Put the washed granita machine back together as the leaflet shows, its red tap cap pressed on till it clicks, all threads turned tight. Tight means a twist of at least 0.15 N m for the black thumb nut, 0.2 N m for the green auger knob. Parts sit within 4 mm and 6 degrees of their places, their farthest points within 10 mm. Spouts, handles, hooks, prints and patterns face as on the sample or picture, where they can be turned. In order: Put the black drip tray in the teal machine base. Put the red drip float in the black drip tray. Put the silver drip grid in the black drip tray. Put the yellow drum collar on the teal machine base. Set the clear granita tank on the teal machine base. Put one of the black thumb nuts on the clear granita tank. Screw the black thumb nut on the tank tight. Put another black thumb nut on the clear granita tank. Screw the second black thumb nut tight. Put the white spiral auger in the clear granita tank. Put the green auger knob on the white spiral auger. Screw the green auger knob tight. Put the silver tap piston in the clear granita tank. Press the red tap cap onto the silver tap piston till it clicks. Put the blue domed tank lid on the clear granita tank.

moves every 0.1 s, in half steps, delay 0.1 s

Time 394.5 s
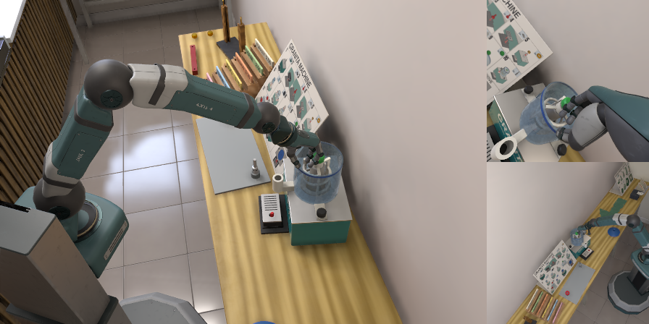C548 R525725447503600492593500536033t515522624i526571626m505568625e423629417

R496500506471456484500t500499501
R497502508471458484500t499509500i499495500m501498501
R497504508483474490500t499508500i500496500
R499506507492488497500t500507500i499495500m502497501
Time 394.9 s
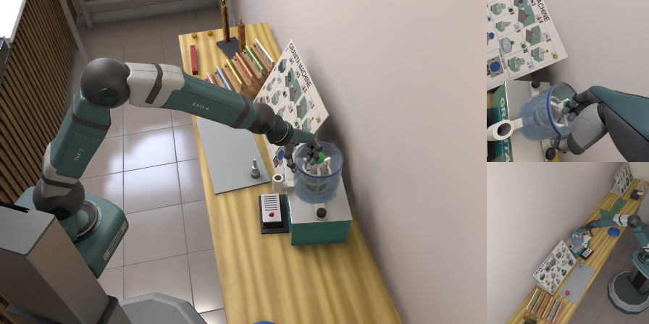C548 R525724446518596477580499560036t515520624i524572625m505569625e421628418

Rt500504500i499495500m501496500
R501506502t500503500i499495500m501496500
Rt500504500i500495500m500496501
R500502500500500500500t500504500i500495500m500497501
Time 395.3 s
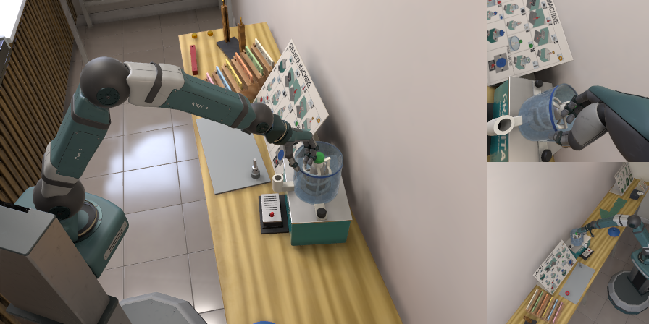C548 R525725447519595476579500562025t515525624i524567625m506563624e422628418

Rt500504500i500495500m500496500
Rt500499500i500495500m500495500
Ri500495500m500495500
R500500500503502501500i500495500m500495500
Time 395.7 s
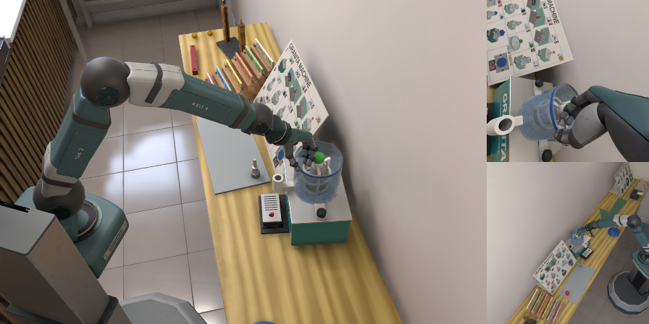C548 R525725447519595476579500562018t515527624i524561625m506559625e422628418

R502500499509514507500i500495500m500495500
R504498498515524511500i500495500m500495500
R504500498518528512500i500494500m500496500
R503498497520530511500t500503500i500499500m500499500
